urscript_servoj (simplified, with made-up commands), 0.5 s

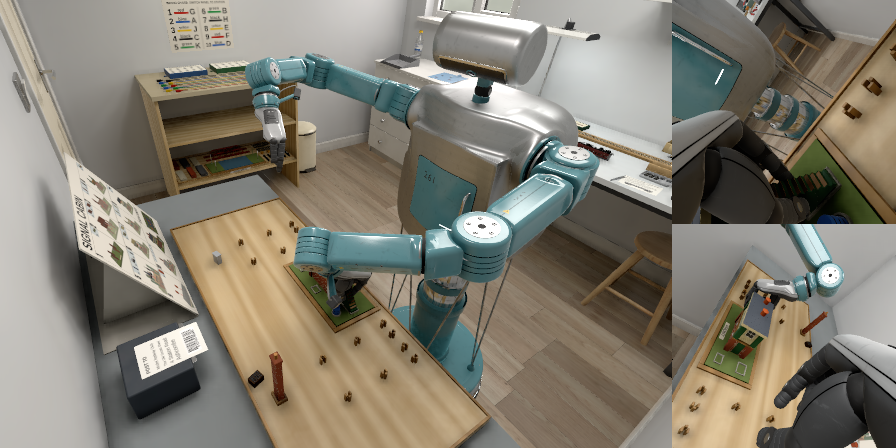R joints 117 63 -96 99 121 -69 -37, 484 -256 233, 0 0 -100, 33 94 0, 12, tips 15 28 124, 15 66 125, 6 44 74. L joints 91 13 -93 56 120 -102 -138, 482 81 59, -1 -21 -98, 100 0 -1, 5, tips 16 -33 124, 16 -60 125, 7 -45 63. Torso joints 284. Base. Camera 844 542 680, -46 -66 -59, -84 54 4
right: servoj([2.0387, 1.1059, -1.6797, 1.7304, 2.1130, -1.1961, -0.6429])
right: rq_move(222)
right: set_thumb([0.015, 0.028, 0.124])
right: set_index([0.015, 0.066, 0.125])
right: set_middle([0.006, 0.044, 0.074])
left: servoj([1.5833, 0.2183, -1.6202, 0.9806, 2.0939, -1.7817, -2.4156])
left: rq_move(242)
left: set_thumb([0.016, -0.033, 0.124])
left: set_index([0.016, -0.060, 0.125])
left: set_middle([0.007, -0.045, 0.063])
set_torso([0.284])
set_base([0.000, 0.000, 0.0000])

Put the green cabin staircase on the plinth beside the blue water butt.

right: rq_move(223)
left: servoj([1.5775, 0.2097, -1.6225, 0.9676, 2.0872, -1.7838, -2.4293])
left: rq_move(231)
left: set_thumb([0.016, -0.029, 0.124])
left: set_index([0.015, -0.064, 0.126])
